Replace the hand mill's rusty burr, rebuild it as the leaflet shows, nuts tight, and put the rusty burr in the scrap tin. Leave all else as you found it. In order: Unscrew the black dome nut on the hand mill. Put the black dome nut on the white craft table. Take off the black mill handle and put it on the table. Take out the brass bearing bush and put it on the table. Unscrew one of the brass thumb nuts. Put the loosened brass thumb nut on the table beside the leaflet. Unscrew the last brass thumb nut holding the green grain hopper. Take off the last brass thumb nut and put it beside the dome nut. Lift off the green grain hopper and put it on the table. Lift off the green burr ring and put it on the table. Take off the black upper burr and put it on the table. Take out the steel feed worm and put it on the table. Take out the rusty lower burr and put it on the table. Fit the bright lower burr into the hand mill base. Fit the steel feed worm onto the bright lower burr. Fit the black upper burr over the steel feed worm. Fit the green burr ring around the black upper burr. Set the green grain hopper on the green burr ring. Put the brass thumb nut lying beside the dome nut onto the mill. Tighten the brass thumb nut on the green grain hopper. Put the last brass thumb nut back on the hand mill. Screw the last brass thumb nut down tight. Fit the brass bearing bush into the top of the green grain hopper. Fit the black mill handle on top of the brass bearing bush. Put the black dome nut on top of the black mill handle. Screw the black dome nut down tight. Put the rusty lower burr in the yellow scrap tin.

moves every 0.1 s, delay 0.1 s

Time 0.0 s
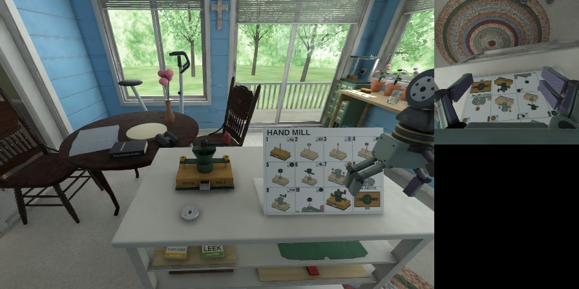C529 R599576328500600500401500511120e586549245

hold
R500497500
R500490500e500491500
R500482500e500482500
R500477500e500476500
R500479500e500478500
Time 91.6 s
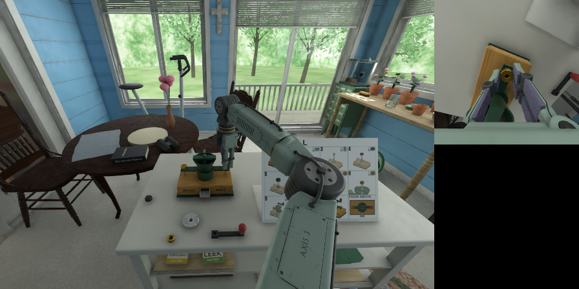C529 R509604397500600500550499413024e550563320

R498497500500443501500
R499497500500446501500
R499498500500464500500
hold
hold
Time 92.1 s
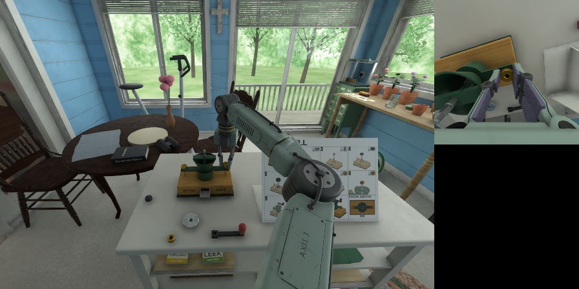C529 R508604397500600500597500477024e550565321

hold
R500488500e498491499
R500476500e495485499
R500471499500504500500e494484499
R501476497500511500500e497486497
R505484490500525500500
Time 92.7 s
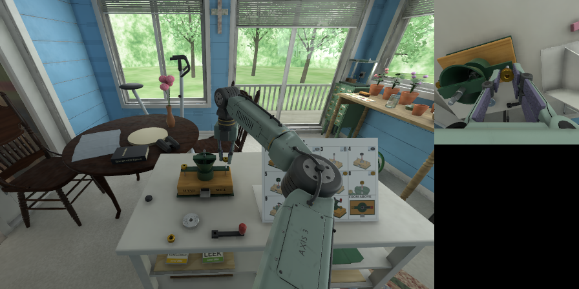C529 R508596397500600500597500476024e549561321

R509490481500540500500
R513499473500550500500e526498481
R515505469499555500500e529496476
R516511467499555501500e531498473
R517515465499556501500e532501470
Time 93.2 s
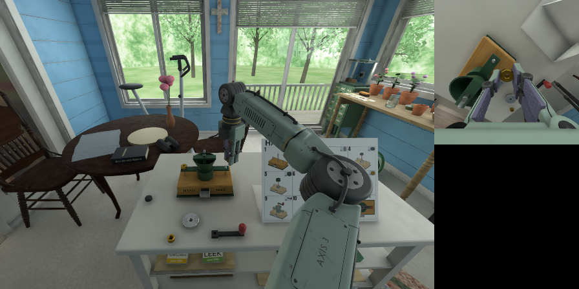C529 R513593387500600500559500419024e558557313

R519522462499556501500e533503466
R520528459499555501500e532504464
R519534460499549500500e530507463
R518540463499543500500e527511465
R515547468499534501500e523515469
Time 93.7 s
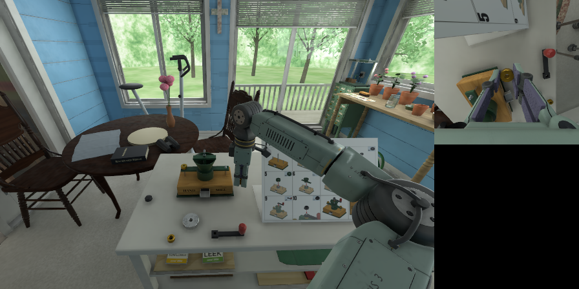C529 R522604368500600501468501405024e574559295

R512548475499524501500e517517477
R507545483499514501500e512518485
R503536492499506500500e506516495
R501525497500502500500e502512500
R500516500e501507500
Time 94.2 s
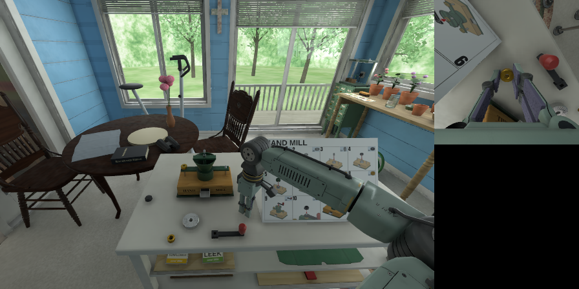C529 R528627357499600499435499424024e582567285

R501507500
R500502500500500500500
hold
hold
hold
R500501500500500500514
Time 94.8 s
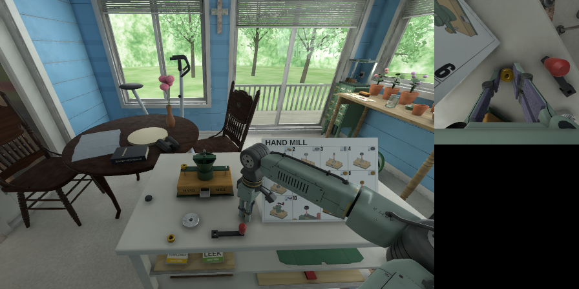C529 R528631357499600500434499425024e583569285

hold
hold
hold
hold
hold
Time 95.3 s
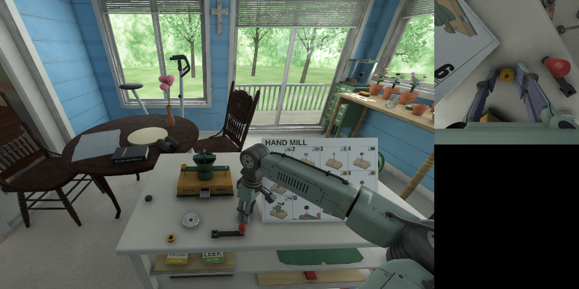C529 R528631357499600500434499425038e583569285

R500494500
R500483500
R496474500500505500500
R487472499500514500500
R473472499500525500500e489477511
R458471499500535500500e482471519
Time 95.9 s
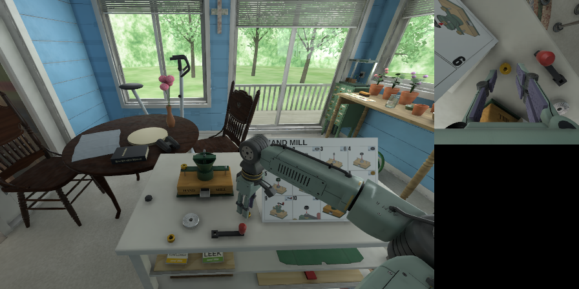C529 R526622357499600500428499430038e582565285

R449471502499540500500e475468526
R444472506499543500500e470476533
R443473512500544500500e466485538
R445476518500543500500e464493539
R446476525500544500500e458494541
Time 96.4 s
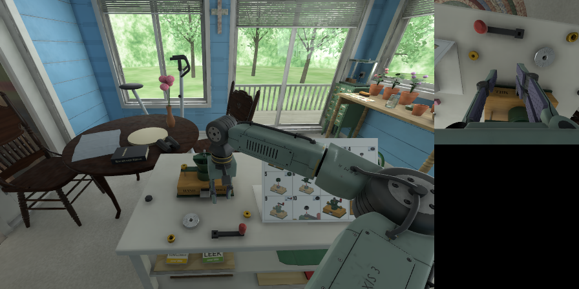C529 R501608359500600500400500492038e569552299

R449478532500544500500
R454481539500544500500
R459483546501545500500e448499534
R465487549501544500500
R471493551501541501500
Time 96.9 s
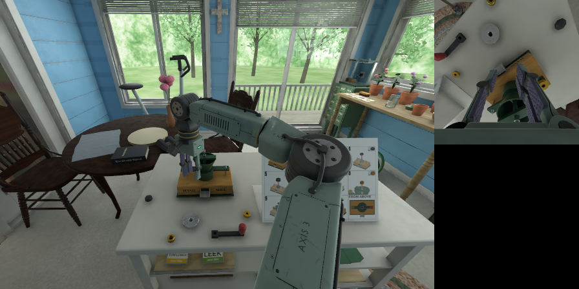C529 R475597376500600499424501565038e544548319

R478499545501536500500
R486507533501527500500
R494509520502517500500
R500506509
hold
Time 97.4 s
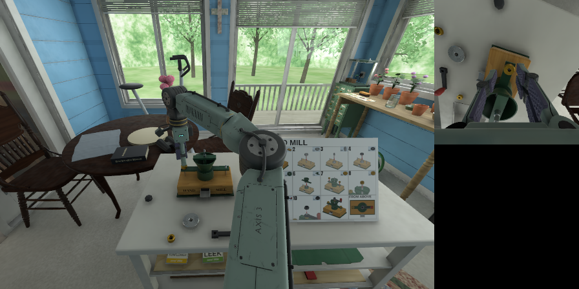C529 R465596394500600498467501595038e523551328

hold
R501500500500500500500
R500500500
hold
hold
hold
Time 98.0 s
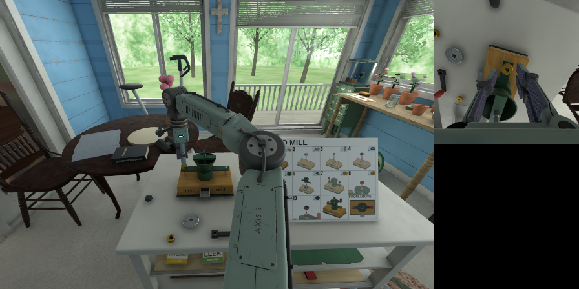C529 R465597395500600500471500596038e524551328

R500508501
R500515501e502503501
R500517500
R500513500
R500511500
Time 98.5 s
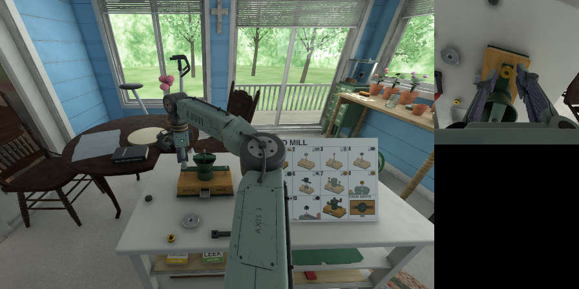C529 R465603395500600500471500596038e524553329

R500509500
R500505500
hold
hold
R500500500500500500462
hold
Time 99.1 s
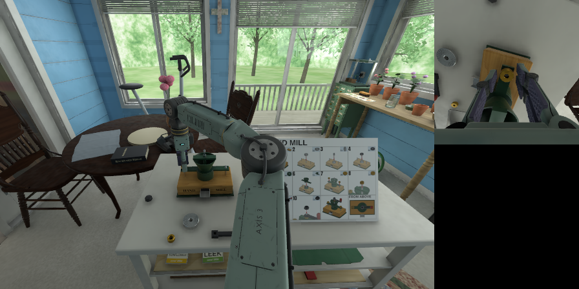C529 R465606396500600500471500596038e525555329

hold
hold
hold
hold
R499500500
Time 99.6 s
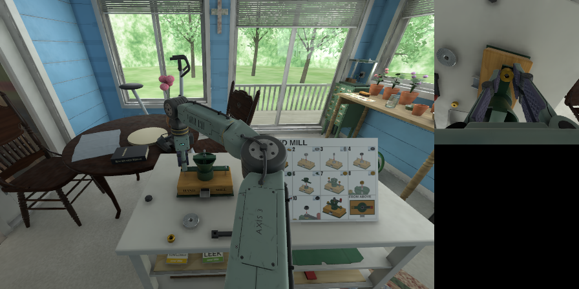C529 R465606396500600500471500596024e525555329

hold
R499500500500496500500
R500500500500476500500
R500500500500454500500e501504501
R500500500500442500500
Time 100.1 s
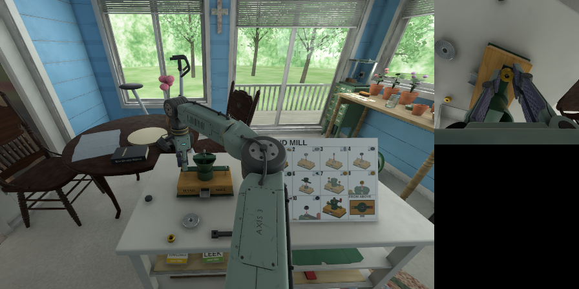C529 R465606396500600500452500588023e525555329

R500500500500439500500e500506502
R500500501500439500500
R500500501500438500500e501506501
R500500501500439500500
R500500501500439500500e500505501
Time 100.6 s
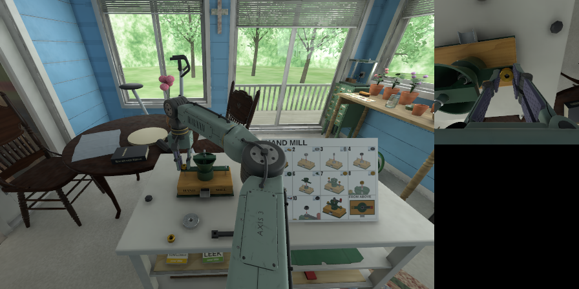C529 R465606396500600500400500500023e525559330

R500500501500438500500
R500500501500440500500e500505501
R500500501500439500500
R500501501500440500500e499502501
R500501501500439500500
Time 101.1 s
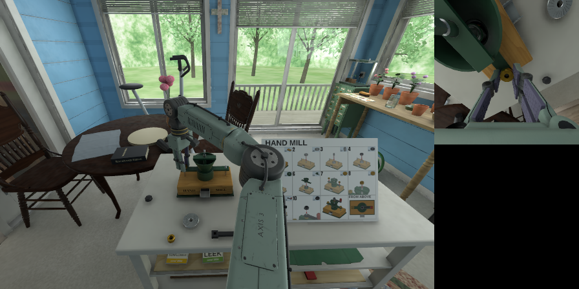C529 R465606396500600500453500412023e525562331

R500501501500439500500
R500501501500440500500e500504501
R500501501500438500500
R500501501500439500500e500501500
R500501501500439500500
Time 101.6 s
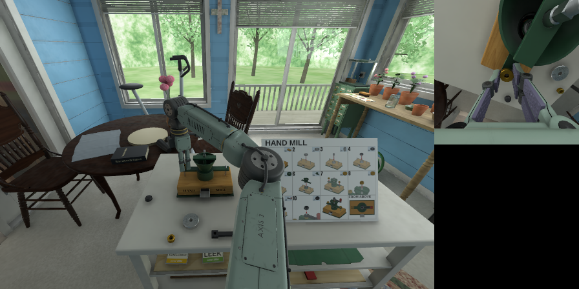C529 R465606396500600500555500417023e525564332

R500501501500439500500
R500501501500439500500e500503501
R500501501500439500500
R500501501500443500500
R500501501500462500500e500501500
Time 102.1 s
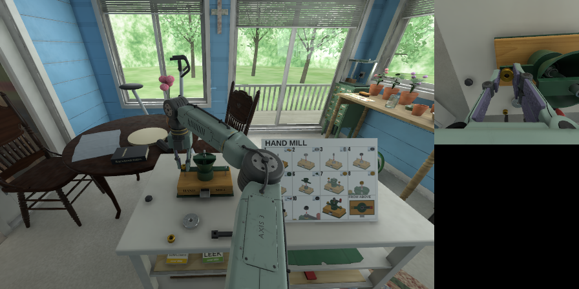C529 R465606396500600500600500509023e525565332

R500501501500485500500
hold
R500501501500500500500
hold
R500501501500500500510
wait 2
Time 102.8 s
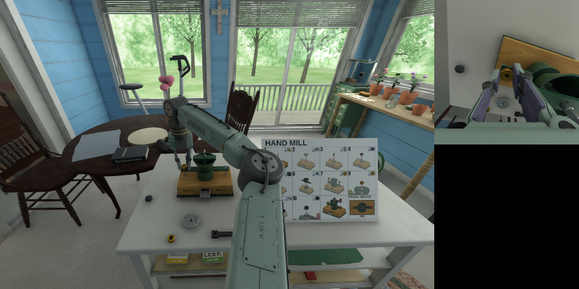C529 R465606396500600500595500532024e525565332

hold
R500500500500505500500
R500500500500525500500
R500500500500547500500e501499499
R500500500500559500500
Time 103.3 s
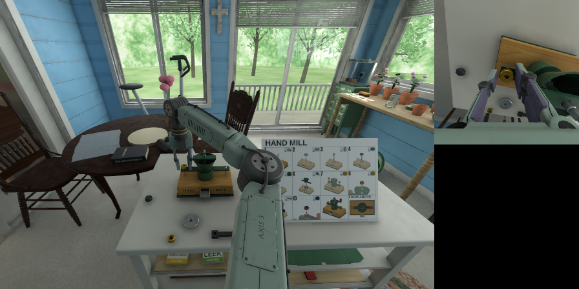C529 R465606396500600500598500519034e525566332

R500500500500561500500e500495499
R500500501500562500500
R500500501500563500500e499494499
R500500500500561500500
R501500500500561500500
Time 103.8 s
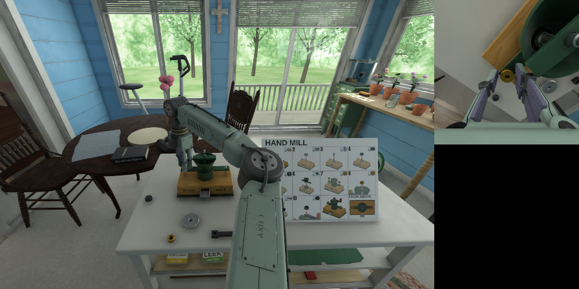C529 R465606396500600500564500423034e525564332

R501499500500561500500e502496498
R501500500500562500500
R500499500500563500500e500492498
R500501499500562500500
R500500500500561500500
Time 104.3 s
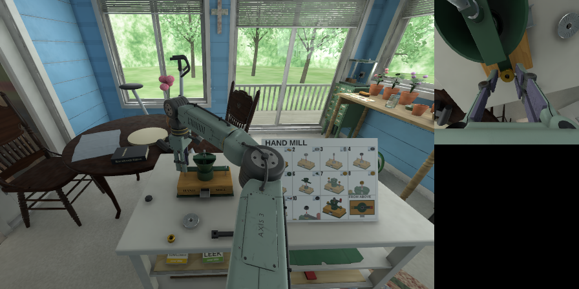C529 R465606396500600500461500408034e525562331

R500500500500561500500e501495498
R500500500500561500500
R500500499500562500500e501492497
R500500499500562501500
R500500500500562500500e501494497
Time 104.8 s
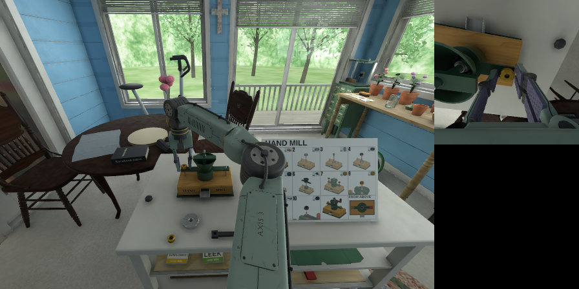C529 R465606396500600500400500491034e525559330

R500499500500560500500
R500500500500562500500e499492498
R500500499500563500500
R500500500500562500500e499491497
R499500500500562501500
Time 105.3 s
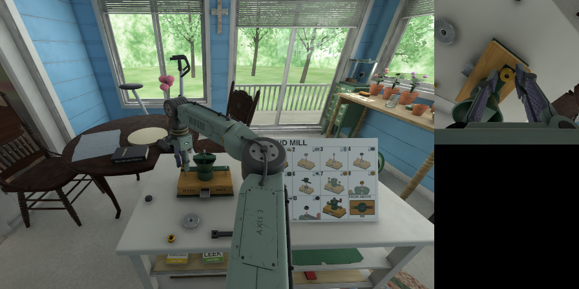C529 R465606396500600500446500584034e525556329

R499500500500558500500
R500500500500537500500e499494498
R500500500500515500500
hold
hold
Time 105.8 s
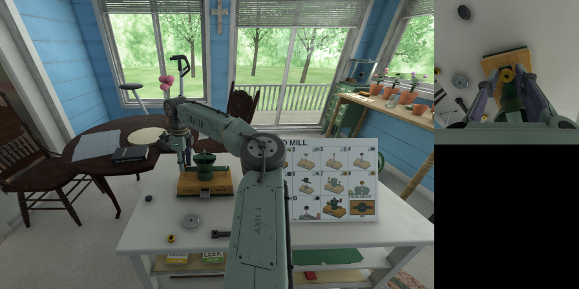C529 R465606396500600500520500598034e525553328

R500500500500499500466
hold
hold
hold
hold
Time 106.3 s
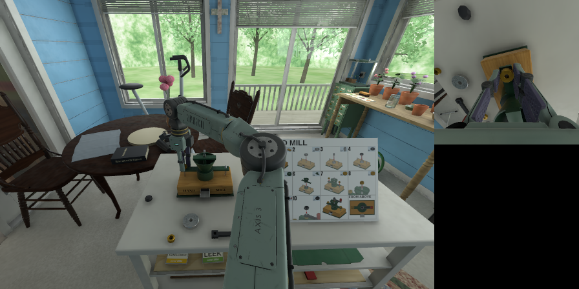C529 R465606396500600500520500598025e525553328

hold
hold
hold
R500500500500496500500
R500500500500476500500
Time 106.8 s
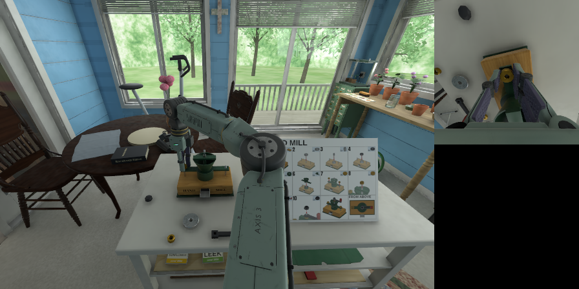C529 R465606396500600500520500598024e525553328

R500500500500454500500
R501500500500441500500e502507502
R501500500500439500500
R501500501500439500500e501505501
R500500501500438500500
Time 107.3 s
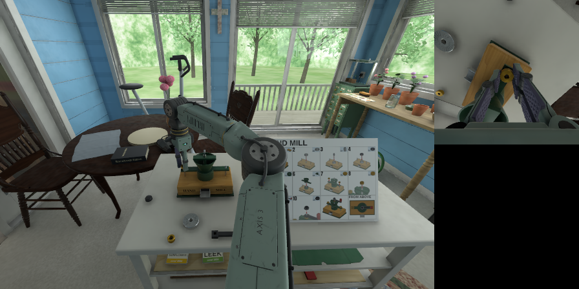C529 R465606396500600500438500578023e525556329

R500500501500439500500e500505501
R500500501500439500500
R500500501500438500500
R500500501500438500500e500506502
R500500501500439500500
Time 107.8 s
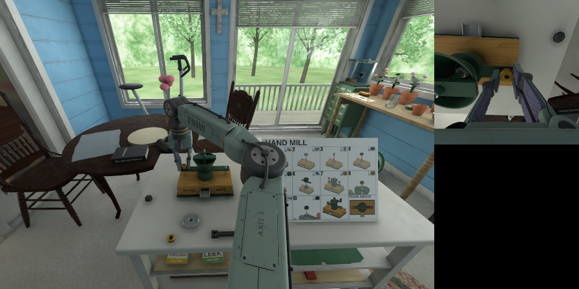C529 R465606396500600500402500482023e526559330

R500500501500438500500e499503501
R500500501500438500500
R500500501500437500500e499503501
R499500501500438500500
R499500501500439500500e499503501
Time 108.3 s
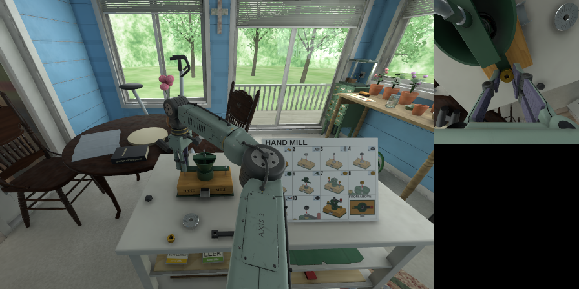C529 R465605396500600500470500404023e526562331

R499500501500438500500
R499500501500438500500e499504501
R499500501500438500500
R499500500500439500500e500502500
R499500500500438500500
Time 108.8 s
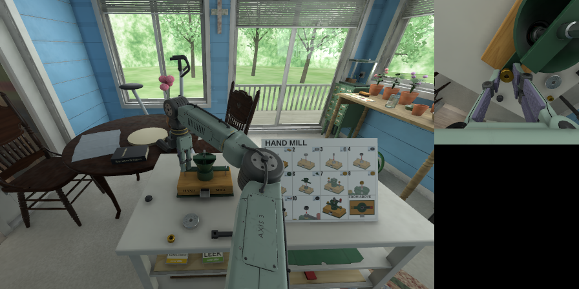C529 R465606396500600500572500430023e525564332

R500500500500439500500e500501500
R500500500500439500500
R500500500500442500500
R500500500500463500500e500501500
R500500500500485500500
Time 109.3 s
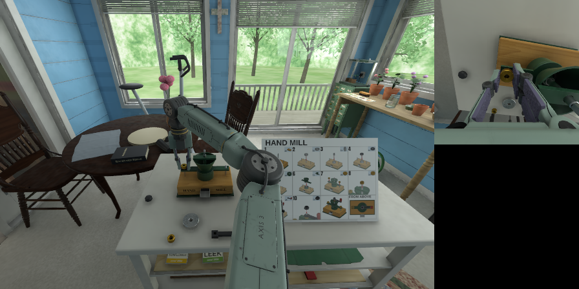C529 R465605396500600500597500526023e525566332

hold
hold
R500500500500501500510
hold
hold
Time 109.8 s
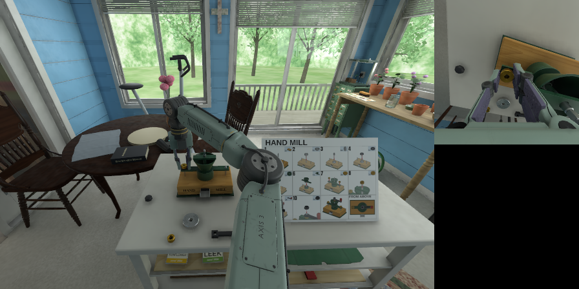C529 R465605396500600500595500531025e525565332

hold
R500500500500504500500
R500500500500524500500
R500500500500546500500e501497499
R500500501500558500500
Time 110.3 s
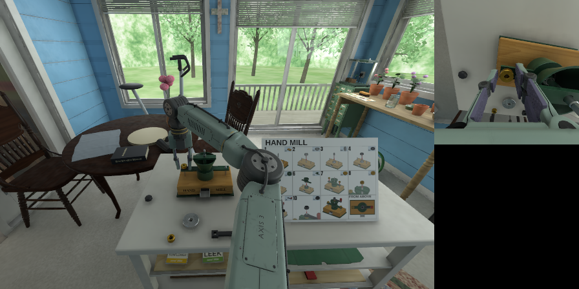C529 R465605396500600500598500519034e525565332

R500499501500562500500e500495499
R500500500500561500500
R500500500500561500500e500495499
R500501500500562500500
R501500500500562500500
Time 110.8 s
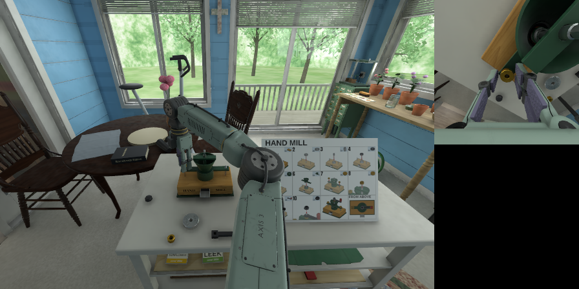C529 R465606396500600500556500417034e525564332

R501499500500562500500e501496499
R501499500500561500500
R500500500500562500500e501494498
R500501500500562500500
R500500500500561500500e500494498
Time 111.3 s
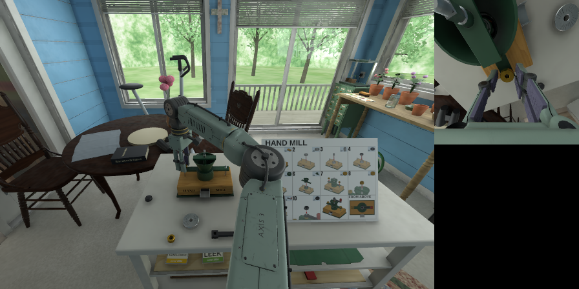C529 R465605396500600500461500408034e526562331

R500499500500562500500
R500500499500562500500e501494498
R500500499500561500500
R500500500500561500500e500493498
R500500500500562500500
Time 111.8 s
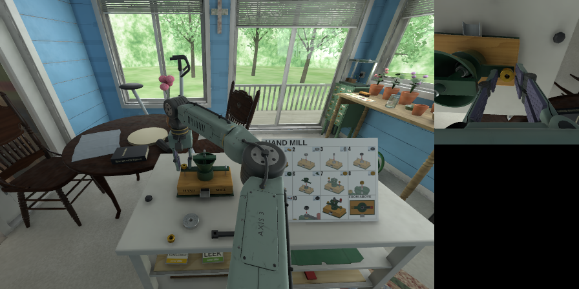C529 R465605396500600500400500503034e526559330

R500500500500561500500e500492497
R499500499500562501500
R500500499500562500500e500492497
R500500500500562500500
R499500500500562500500e498491498
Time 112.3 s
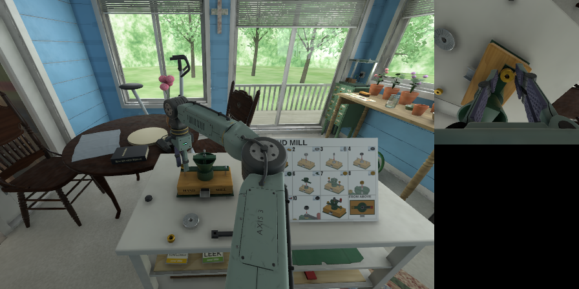C529 R465605395500600500455500589034e525556329

R499500500500559501500
R500499500500537500500
R500500500500516500500
R500500500
hold
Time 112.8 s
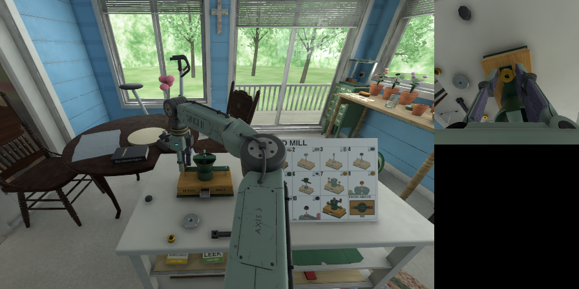C529 R465606396500600500521500598034e525553329

R500500500500499500466
hold
hold
hold
hold
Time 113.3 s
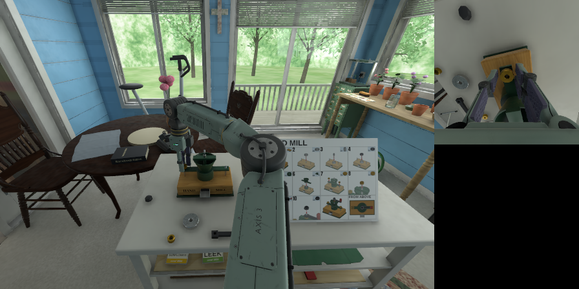C529 R465606396500600500520500598034e525554329

hold
hold
hold
hold
hold
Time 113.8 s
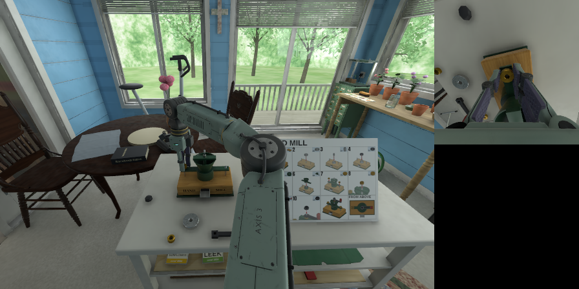C529 R465606396500600500520500598024e525554329

R500500500500496500500
R500500500500476500500e500501500
R501500500500454500500
R501500501500441500500e501506501
R501500501500439500500
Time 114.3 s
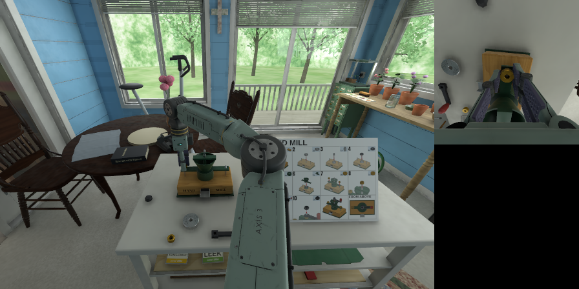C529 R465605395500600500477500597023e525554329

R500500501500438500500e500506502
R500500501500438500500
R500500501500438500500
R500499501500438500500e500506502
R500499501500437500500
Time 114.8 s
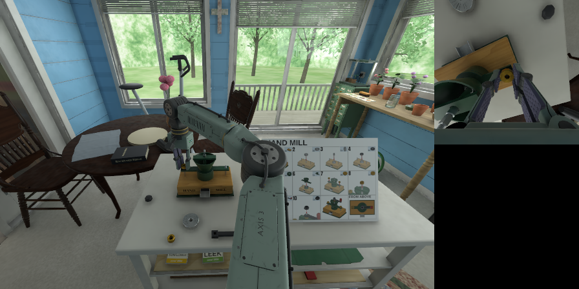C529 R465605396500600500403500526023e526558330

R500499501500438500500e500502500
R500499501500439500500
R499499501500439500500
R499499501500438500500e498504502
R499499501500437500500
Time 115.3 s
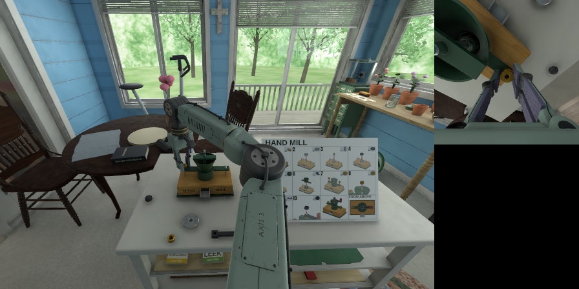C529 R465605396500600500433500426023e525561331

R499499501500439500500e500503500
R499499501500438500500
R499499500500438500500e499503501
R499499500500439500500
R499499500500439500500e500502500
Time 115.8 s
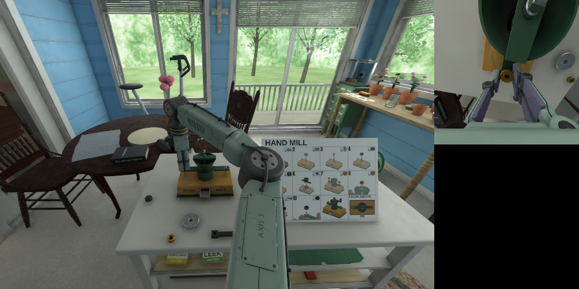C529 R465605396500600500535500406023e525563331

R499499500500438500500
R499499500500438500500e500502500
R500499500500439500500
R500499500500437500500e500501500
R500499500500443500500
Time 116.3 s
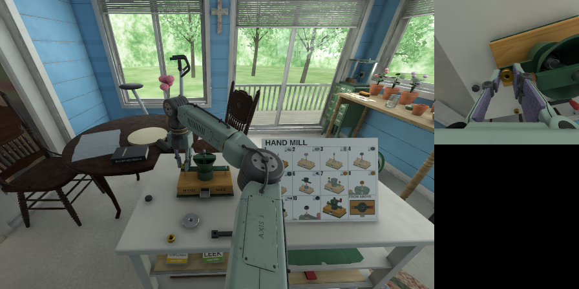C529 R465605396500600500599500488023e525565332

R500499500500463500500
hold
hold
hold
R500499500500500500510
hold
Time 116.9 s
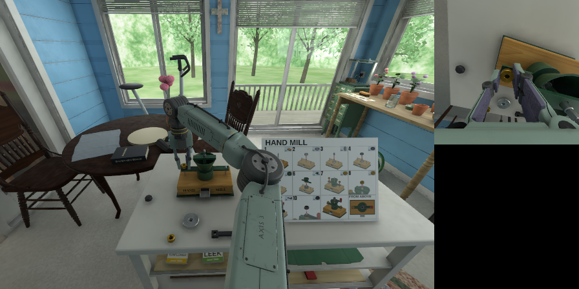C529 R465605396500600500595500531023e525566332

hold
hold
R500501500
hold
R500501500500513500500
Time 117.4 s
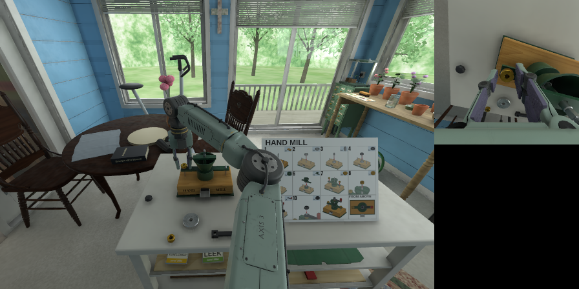C529 R465605396500600500595500531034e525566332

R500500500500536500500e501497499
R500500500500555500500
R500499500500562500500e500494499
R500500500500562500500
R501500501500562500500e500495499
